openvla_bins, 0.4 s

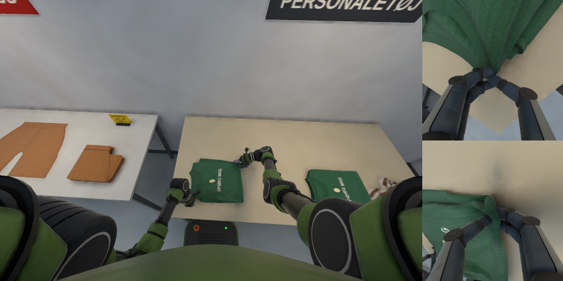R 193 176 1048, -33 49 81, 94 21 26, 0, tips 0 -8 142, 12 9 145, -12 9 145. L -126 364 929, 1 34 94, 42 85 -32, 0, tips 0 1 140, 12 -5 145, -12 -1 143. Base. Head 0 57. Camera 1809, 0 -54 -84

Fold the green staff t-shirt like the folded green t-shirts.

128 128 128 128 128 128 0 128 128 128 128 128 128 128 128 128 128 131 126 127 127 128 0 128 128 128 128 128 128 128 128 128 128 128 128 128 128
